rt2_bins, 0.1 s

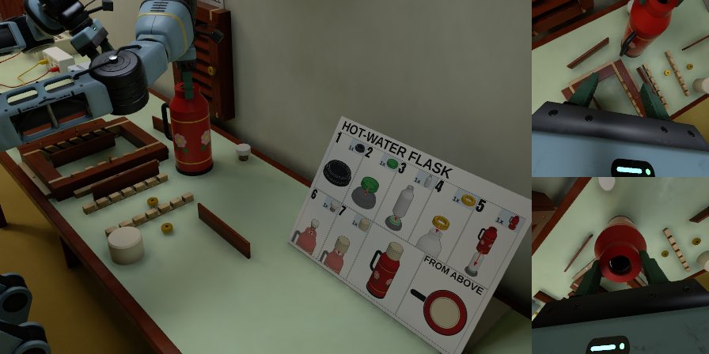R 621 -88 231, 1 0 -100, -34 -94 0, 62. L 492 56 265, 42 -28 -86, -55 -83 0, 70. Base. Camera 121 -1189 740, 47 70 -54, 83 -56 0

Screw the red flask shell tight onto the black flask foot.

0 128 128 128 127 128 101 145 128 128 128 128 128 128 93 128 128 128
